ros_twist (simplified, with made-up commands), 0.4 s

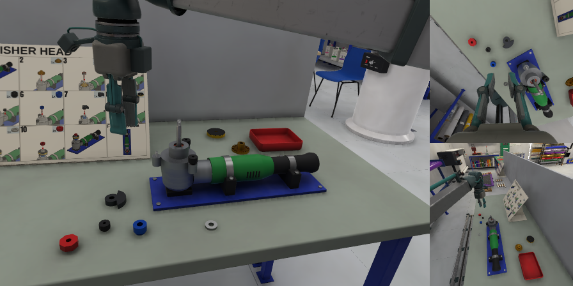R 866 -502 202, 1 0 -100, -48 -88 0, 27. Base. Camera 846 -4 403, -25 -86 -44, -97 25 7

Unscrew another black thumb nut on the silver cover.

twist: {linear: {x: -0.179, y: -0.142, z: 0.013}, angular: {x: 0.00, y: -0.01, z: -2.05}}
gripper: {position: 0.027}
cmd_vel: {linear: {x: 0.000, y: 0.000}, angular: {z: 0.000}}
